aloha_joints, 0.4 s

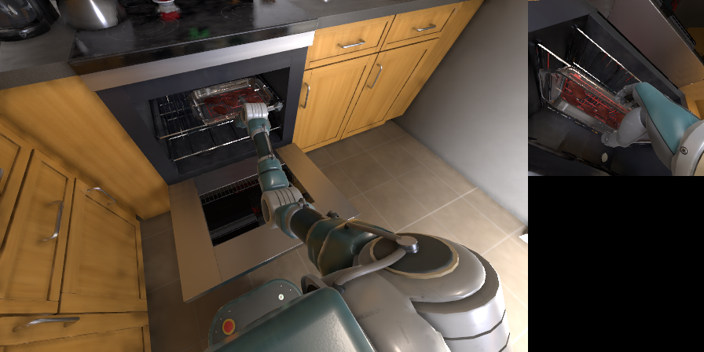R joints 40 0 12 65 2 -53 167, 800 -244 649, 100 -1 -1, -1 -1 -100, 72, tips 15 4 124, 21 90 125, 4 92 125, -13 91 122, -27 92 108. Torso joints 441. Base. Head -25 55. Camera 118 -33 1152, 52 -24 -82, -42 -91 0
[0.705, -0.006, 0.207, 1.134, 0.032, -0.919, 2.920, 0.75, 0.015, 0.004, 0.124, 0.021, 0.090, 0.125, 0.004, 0.092, 0.125, -0.013, 0.091, 0.122, -0.027, 0.092, 0.108, 0.441, 0.000, 0.000, 0.000, -0.437, 0.959]

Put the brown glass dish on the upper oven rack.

[0.885, 0.016, 0.215, 0.807, 0.015, -0.767, 2.918, 0.75, 0.015, 0.004, 0.124, 0.021, 0.090, 0.125, 0.004, 0.089, 0.126, -0.013, 0.091, 0.122, -0.027, 0.092, 0.108, 0.441, 0.000, 0.000, 0.000, -0.436, 0.959]
